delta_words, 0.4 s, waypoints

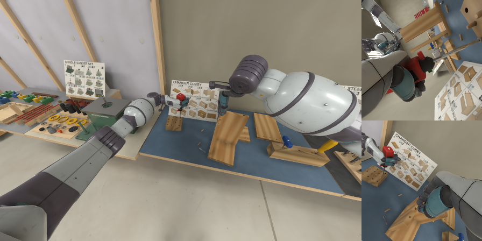R 202 355 479, 2 100 0, 17 -1 99, 0, tips 20 50 152, 30 65 155, 6 64 154. L 58 462 758, 85 3 53, -53 11 84, 0, tips 13 -55 141, 27 -38 131, 8 -43 97. Base. Head 13 41. Camera 1442, 0 66 76, 100 0 0

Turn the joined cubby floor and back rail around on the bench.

R right 0t501501500i501497499m500500500 L down 6 tipaway 0t505479491i499504497m501504496 B500500500
